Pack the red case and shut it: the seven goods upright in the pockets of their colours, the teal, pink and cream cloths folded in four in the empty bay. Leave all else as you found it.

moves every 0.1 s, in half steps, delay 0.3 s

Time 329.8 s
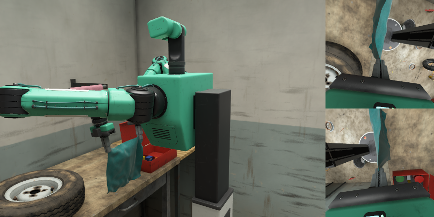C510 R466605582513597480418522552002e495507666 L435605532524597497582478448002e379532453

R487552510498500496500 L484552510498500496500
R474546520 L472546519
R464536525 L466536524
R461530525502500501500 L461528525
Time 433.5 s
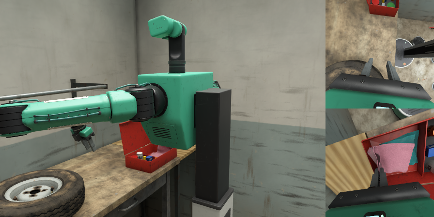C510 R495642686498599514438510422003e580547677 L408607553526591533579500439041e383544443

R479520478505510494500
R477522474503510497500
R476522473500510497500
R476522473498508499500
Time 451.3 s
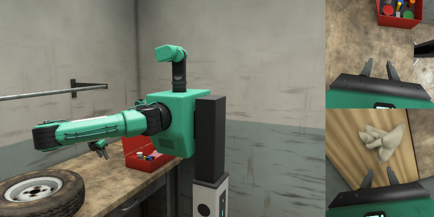C510 R449639773500600500430500428041e528576723 L414634594526591534580500440041e388570484

R501526498e493538499 L503528497e499538502
R503514497e491524498 L503516497e496522502
Le499506502
hold
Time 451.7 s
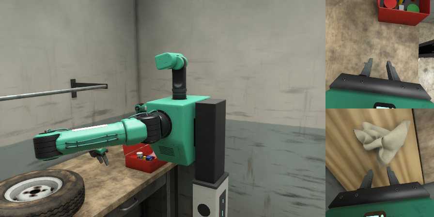C510 R449647773500600500430500428041e528585723 L414642594526591534580500439041e388578484

hold
hold
R500510503
R501524508
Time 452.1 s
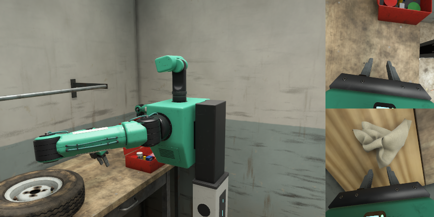C510 R449649773500600500430500428041e529587723 L414644594526591534580500440041e388581484

R504534511
R506538512499500502500 L501498498
R504530508
R502522501
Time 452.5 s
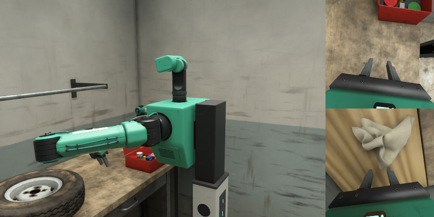C510 R449652774500600500430500428041e527588723 L414645594526591534580500440041e388581484

R501516498
R503516497
R503516497
R501516498
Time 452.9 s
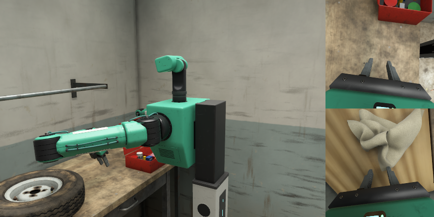C510 R449660776500600499430499428041e525592722 L414644594526591534580500440041e388581484

R501516498
R501516496
R501512496
R501506498
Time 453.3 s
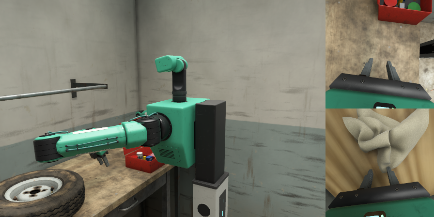C510 R449664776500600500430499428041e524593722 L414644594526591534580500440041e388581484

R501504498
hold
L500500500
hold
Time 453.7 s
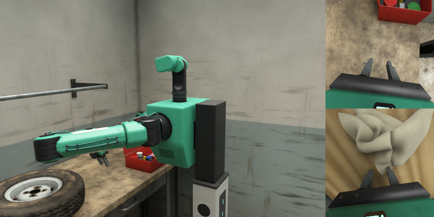C510 R449666776499600500430499428041e524595721 L414644594526591534580500440041e388581484

hold
R498504496501500498494
R498502493
R496502492501500498493
R498502493500500500493
R496502492
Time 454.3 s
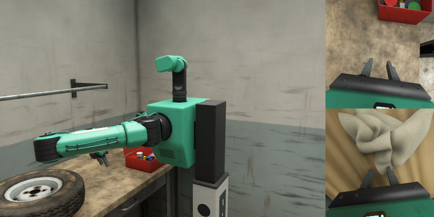C510 R449666776500600499430499428041e523595721 L414645594526591534580500439041e388581484

R496502492501500498493
R495502491 L501498498
R496502492500500500493
R498502493
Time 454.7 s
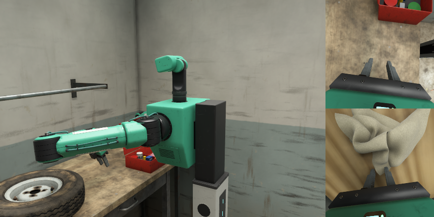C510 R448666775500600499430499428028e523595721 L414645594526591534580500439041e388581484

R498502493500500500495
R496502492
R496502492500500500497
hold
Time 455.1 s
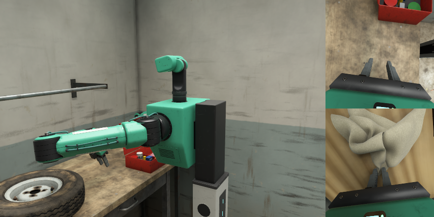C510 R447666774500600499430500428014e522595721 L414644594526591534580500439041e388581484

R501502496500500500497
hold
hold
R503496497
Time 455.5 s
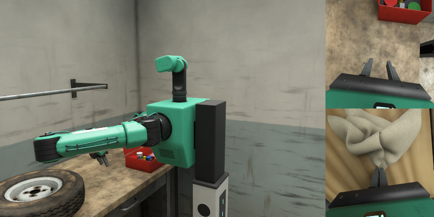C510 R446666773500600499430500428003e522595721 L414644594526591534580500439041e388581484

R504488495
R504478495503502500500
R504468495
R506464492500502500500
R509464492500502500500
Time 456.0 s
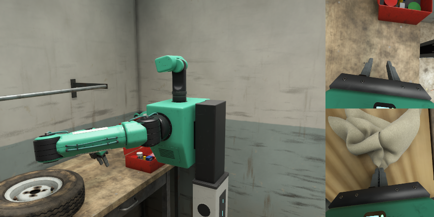C510 R446665773500600499430499428002e523594721 L413645594526591534580500440041e388581484

R512456489500506500500
R515446484500508500500
R521442481500508500500
R519442479500508500500
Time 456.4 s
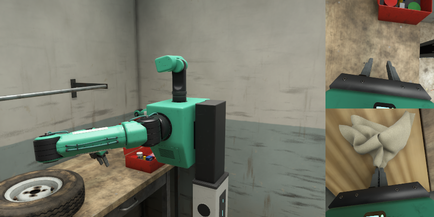C510 R447658772500600500429500429002e526591722 L414644594526591534580500440041e388581484

R519444479500508500500
R519444479500508500500
R519442482498510499500
R521442481498510499500
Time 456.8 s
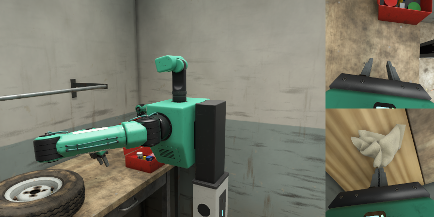C510 R451646768500600501425500434002e534587724 L414644594526591534580500439041e388581484

R521438481500508500500
R522434479500510500500
R522432479500510500500
R522434479500510500500
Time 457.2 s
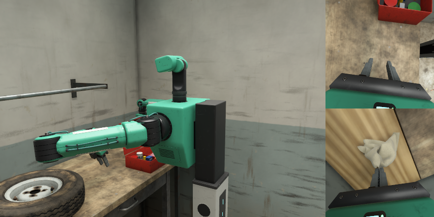C510 R455634764500600500421500439002e540582726 L414644594526591534580500440041e388581484

R522434482500510500500
R522438482498510499500
R517448485498508499500
R512464489500506500500
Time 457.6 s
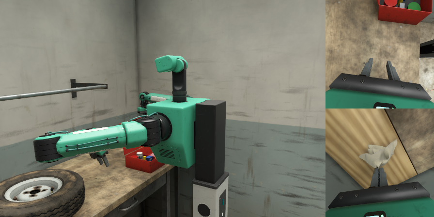C510 R459620760500600501416500445002e546578726 L414644594526591534580500439041e388581484

R506482492
hold
hold
hold
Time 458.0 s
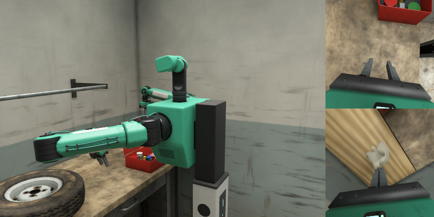C510 R463609758500600500413500450002e549575726 L414644594526591534580500440041e388581484

hold
hold
hold
R501492498e496490499 L501494498
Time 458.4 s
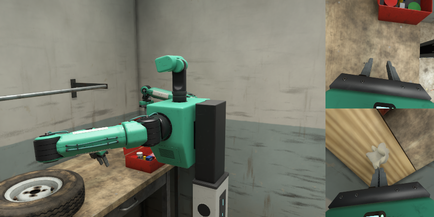C510 R463609758500600500413500450002e549574726 L414644594526591534580500440041e388581484

R501482498e494480501 L501484498e499490502
R503468497e494470501 L501472498e500474503
R503458497e494460501 L503460497e499460504
R503450497e493454499 L503450497e499452504
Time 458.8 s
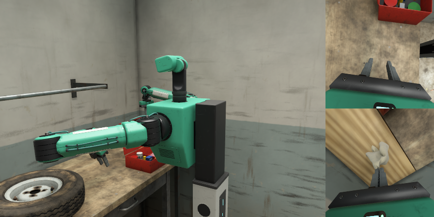C510 R463609758500600500413500450002e549574726 L414644594526591534580500439041e388581484

R501444498e490454500 L500444497e500454503
R500446497e490456500 L500446497e500456503
R500450497e492456501 L501452498e499458504
R503454497e493456499 L501456498e499458504
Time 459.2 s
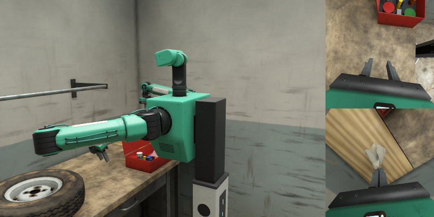C510 R463600758500600500413500450002e550565726 L414636594526591534580500440041e388573484

R503460497e494462501 L501462498e499462504
R503458497e493462499 L501458498e500462503
R501454498e493456499 L501454498e500458503
R501454498e493454499 L501456496e500454503
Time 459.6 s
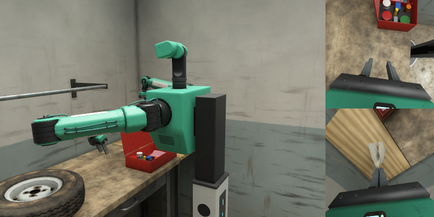C510 R463589758500600500413500450002e549555726 L414625594526591534580500440041e388563484

R501454496e493456499 L501456496e500454503
R501454496e493456499 L501454498e499456504
R501460498e494458501 L501460498e499460504
R501470498e494464501 L501472498e498466506
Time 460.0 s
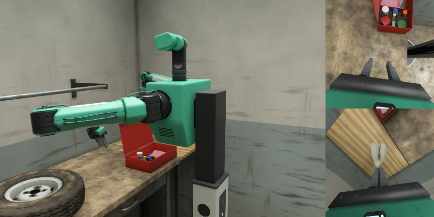C510 R463581758500600500413500450002e549546726 L414617594526591534580500440041e388553484

R503484497e494480501 L501486498e498480506
Le499496502
hold
hold
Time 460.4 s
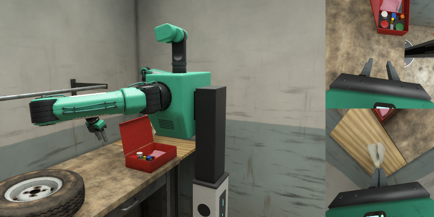C510 R463572758500600500413500450002e549537726 L414608594526591534580500439041e388544484

hold
hold
hold
hold
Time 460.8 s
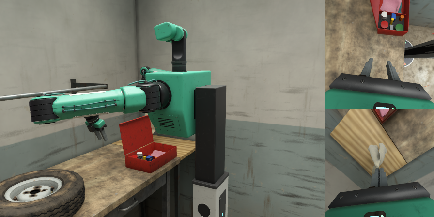C510 R463572758500600500413500450002e550536726 L413607594526591534580500440041e388544484

hold
hold
hold
hold
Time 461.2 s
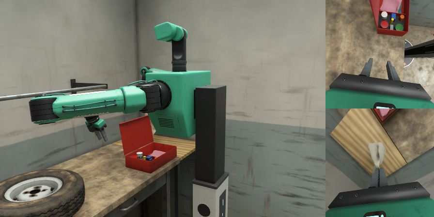C510 R463572758500600500413500450002e550536726 L414607594526591534580500440041e388544484

hold
hold
hold
hold
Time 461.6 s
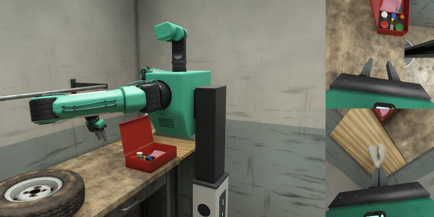C510 R463572758500600500413500450002e550536726 L414607594526591534580500440041e388544484

hold
hold
hold
hold
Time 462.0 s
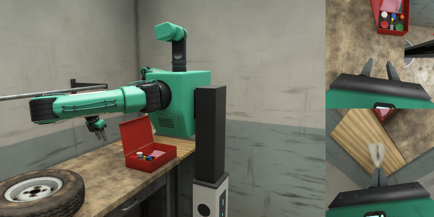C510 R463571758500600500413500450002e550536726 L414607594526591534580500440041e388544484

hold
hold
hold
hold
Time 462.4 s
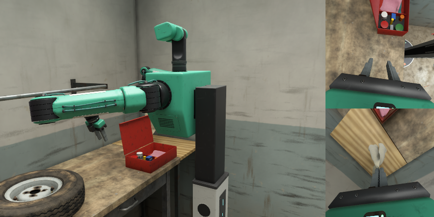C510 R463571758500600500413500450002e550536726 L414607594526591534580500440041e388544484

hold
hold
hold
hold
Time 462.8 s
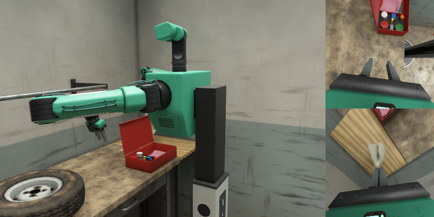C510 R463571758500600500413500450002e550536726 L414607594526591534580500440041e388544484

hold
hold
hold
R512490489500504500500
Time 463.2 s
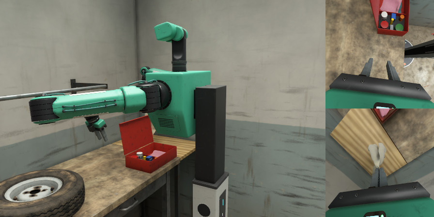C510 R463571758500600500413500450002e550536726 L414607594526591534580500440041e388544484

R522484479500506500500
R534478471500510500500
R542476464500512500500
R544474461500512500500
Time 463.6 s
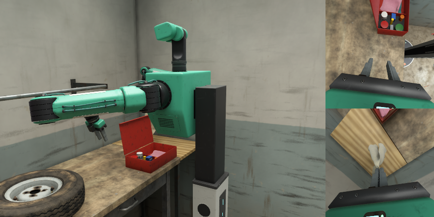C510 R464571757500600500413500451002e551536726 L413607594526591534580500440041e388544484

R544474461498512499500
R544472461498514499500
R544472461500514500500
R543474460500512500500
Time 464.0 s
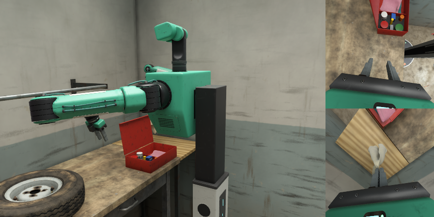C510 R471567751500600501410500457002e560535725 L414607594526591534580500439041e388544484

R544476458497512500500
R542478457498514499500
R539478455500514500500
R538482453500514500500
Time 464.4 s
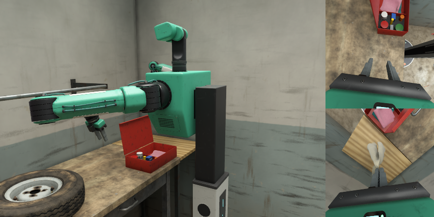C510 R482561742500600501406500467002e569535724 L413607594526591534580500440041e388544484

R537484450500516500500
R536484449500516500500
R534484448498516499500
R534486448498516499500
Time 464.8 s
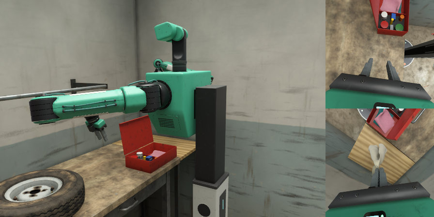C510 R489557734500600501403500476002e578535722 L414607594526591534580500439041e388544484

R533486450500514500500
R527490460499510502500
R520492472497508500500
R510496485498506499500
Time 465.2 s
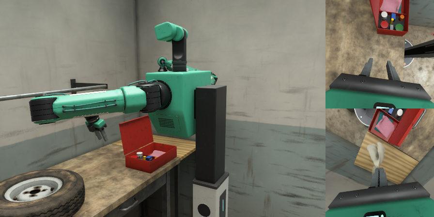C510 R498554722500600501401500489002e584535719 L414607594526591534580500440041e388544484

R502498494
hold
hold
hold
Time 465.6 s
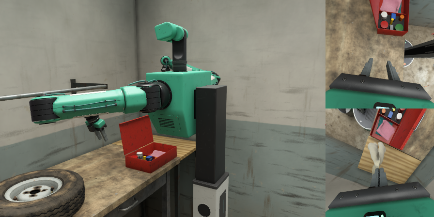C510 R502553717500600500400500495002e588535718 L414607594526591534580500440041e388544484

hold
hold
hold
hold
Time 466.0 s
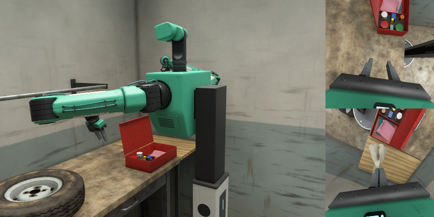C510 R502553717500600500400500496002e588535718 L414607594526591534580500439041e388544484

hold
hold
hold
hold
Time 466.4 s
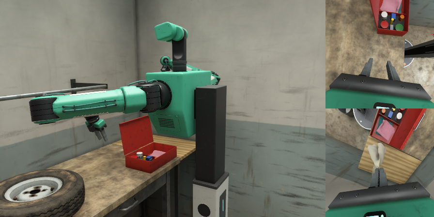C510 R502553717500600500400500496002e588535718 L414607594526591534580500440041e388544484

hold
hold
hold
hold
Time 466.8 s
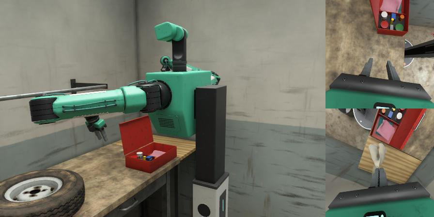C510 R502553717500600500400500495002e588535718 L414607594526591534580500440041e388544484

hold
hold
hold
hold
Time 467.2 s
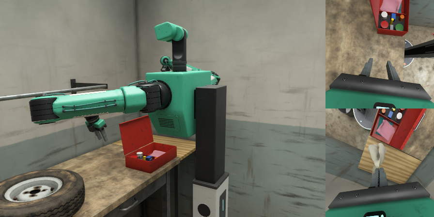C510 R502553717500600500400500495002e588535718 L414607594526591534580500440041e388544484

hold
hold
hold
hold
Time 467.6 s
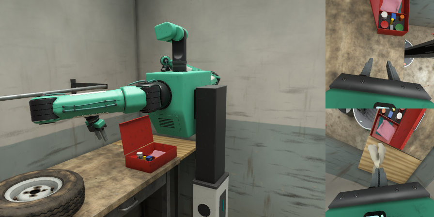C510 R502553717500600500400500495002e588535718 L414607594526591534580500440041e388544484

hold
hold
hold
hold
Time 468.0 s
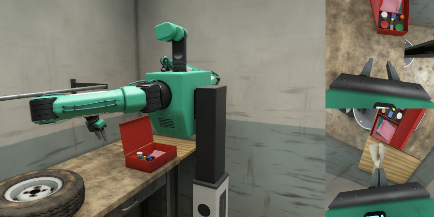C510 R502553717500600500400500495002e588535718 L414607594526591534580500440041e388544484

hold
hold
hold
hold
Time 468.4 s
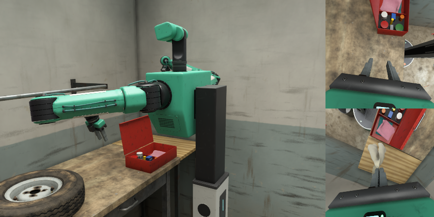C510 R502553717500600500400500495002e588535718 L414607594526591534580500440041e388544484

hold
hold
hold
hold
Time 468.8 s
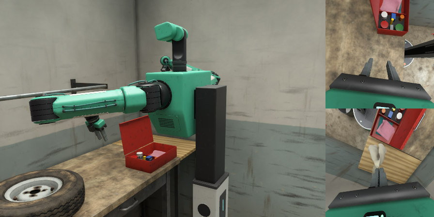C510 R502553717500600500400500495002e588535718 L414607594526591534580500440041e388544484

hold
hold
hold
B499502500
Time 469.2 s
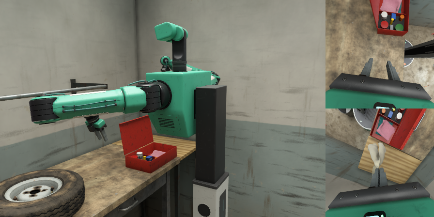C510 R502553717500600500400500495002e588535718 L414607594526591534580500440041e388544484

B498504500
L501498496 B498505500
B498505500
B497506500
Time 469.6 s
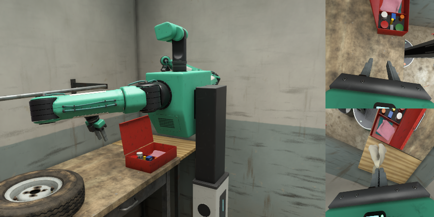C510 R502553716500600500400500495002e588535718 L414607594526591533580500440041e388544484

R501498498 B497507500
B496508500
B496508500
B496509500
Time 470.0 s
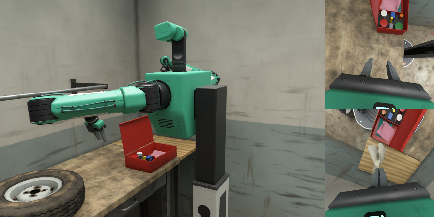C510 R502553714500600500400500495002e588535715 L413607591526591534580500440041e388544481

B496509500
B495509500
B496509500
B496510500
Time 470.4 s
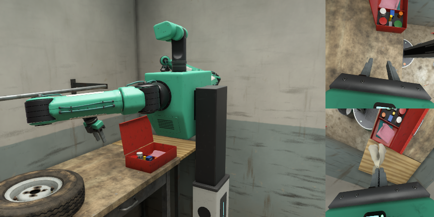C510 R502553710500600500400500496002e587535711 L413607588526591534580500439041e387544478

B496509500
B495509500
B496509500
B496508500
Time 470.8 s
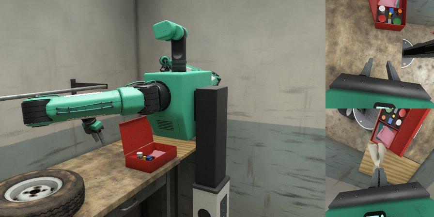C510 R501553705500600500400500496002e586535707 L412607583526591534580500439041e387544473

B497507500
B497506500
B498505500
B498505500
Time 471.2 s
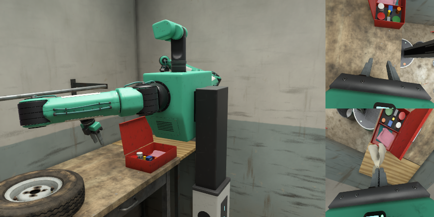C510 R500553701500600500400500496002e586535702 L412607579526591534580500439041e386544469

B498504500
hold
B499501500
hold
